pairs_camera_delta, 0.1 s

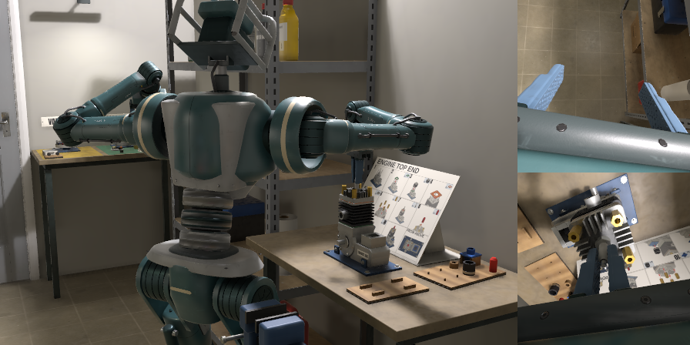R 302 20 1821, 1 98 18, -31 -17 94, 11. L -376 -184 2026, -16 61 77, 97 -5 24, 95. Base. Camera 612, -1 -98 -18

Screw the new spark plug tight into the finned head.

R: position x=+0 y=+0 z=+0 rotation rx=+0.8 ry=+28.7 rz=+5.4 grip=-4 | L: position x=+0 y=+0 z=+0 | base forward=+0 left=+0 turn_left=+0.0
